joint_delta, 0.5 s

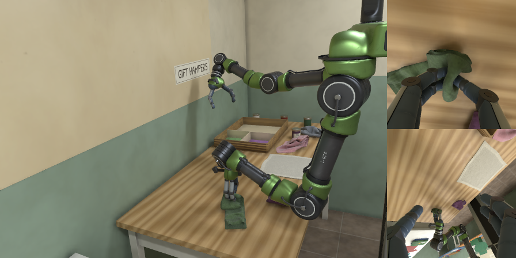R joints 17 74 39 39 -109 150, 714 -335 1133, -42 22 -88, -76 -61 21, 100, tips 0 -59 146, 12 57 147, -12 58 147. L joints -8 8 108 40 -104 113, 495 94 832, 1 1 -100, 2 -100 -1, 4, tips 0 8 146, 12 -13 146, -12 -14 146. Torso joints 568. Base. Camera 20 1164 1500, 49 -82 -29, -87 -49 -8

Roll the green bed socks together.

R500500500499500500501t500500500i500500500m500500500 L631456515727547471496t500477487i500516493m500518493 B500500500
